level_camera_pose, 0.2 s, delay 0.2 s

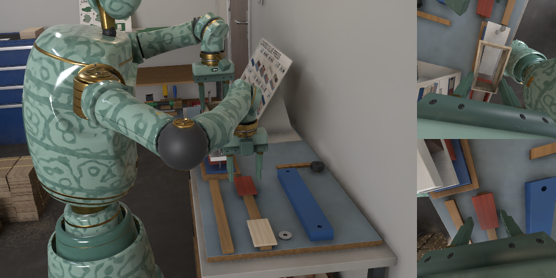R 69 515 961, 0 100 0, 100 0 9, 60. L -1 383 1148, 0 100 0, -99 0 -13, 55. Base. Camera 572, -2 39 92, 100 5 0
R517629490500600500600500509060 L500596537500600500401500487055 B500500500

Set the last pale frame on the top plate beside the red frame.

L500601536500600500400500490047
